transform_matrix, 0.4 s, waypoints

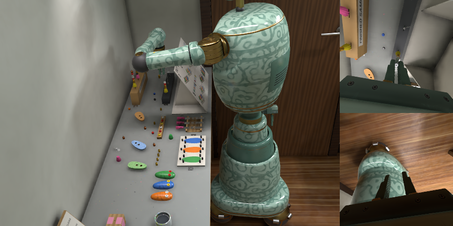R 53 -325 470, -23 30 -93, -80 -60 1, 30. L 462 162 973, -1 1 -100, -82 -58 0, 9. Base. Camera -776 1351 1866, 59 -58 -56, -75 -66 -11
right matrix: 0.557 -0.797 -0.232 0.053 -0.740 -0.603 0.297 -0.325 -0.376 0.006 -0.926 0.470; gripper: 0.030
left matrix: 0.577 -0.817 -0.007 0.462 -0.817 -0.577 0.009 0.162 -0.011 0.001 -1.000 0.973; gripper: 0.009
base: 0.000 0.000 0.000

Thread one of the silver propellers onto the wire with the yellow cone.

right matrix: 0.560 -0.793 -0.242 0.052 -0.736 -0.609 0.295 -0.325 -0.381 0.013 -0.924 0.470
left matrix: 0.576 -0.818 -0.007 0.456 -0.818 -0.576 0.004 0.163 -0.007 0.003 -1.000 0.972; gripper: 0.000
